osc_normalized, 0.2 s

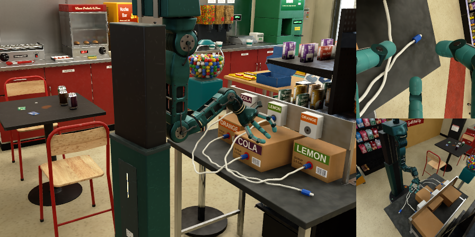R 407 -192 194, 24 -78 -58, -76 -53 39, 56, tips 0 -36 153, 32 18 153, -31 18 152. Base. Camera -854 -1047 739, 63 71 -31, 75 -66 0

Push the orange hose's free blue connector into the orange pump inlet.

[-0.032, -0.293, -0.182, -0.019, -0.014, -0.122, 0.23, 0.000, 0.000, 0.000, 0.000, 0.000, 0.000, 0.000, 0.000, 0.000, 0.000, 0.000, 0.000]
